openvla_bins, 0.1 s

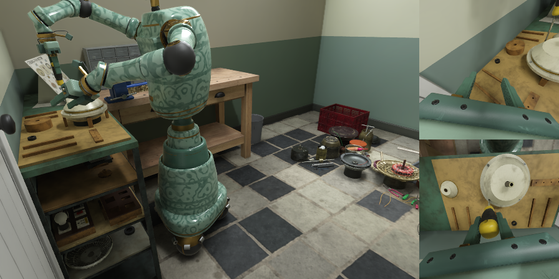R -673 -304 1132, 5 90 42, 69 27 -67, 32. L -522 -126 914, -85 41 32, 36 1 93, 56. Base. Camera 1237, -5 -91 -42

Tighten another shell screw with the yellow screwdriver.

128 128 128 130 166 146 0 128 128 128 128 128 128 129 128 128 128
